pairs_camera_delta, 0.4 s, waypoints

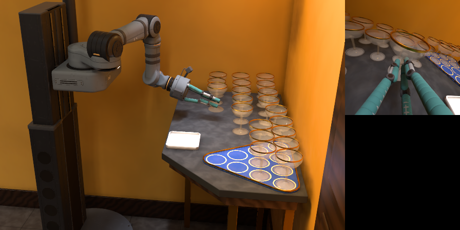R 188 -55 1908, 92 37 -13, 10 -54 -83, 15. Base. Camera 801, 1 -91 -40

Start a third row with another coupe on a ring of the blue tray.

position x=+1 y=+51 z=-141 rotation rx=-0.3 ry=+2.4 rz=+0.8 grip=-5 | base forward=+0 left=+0 turn_left=+0.0
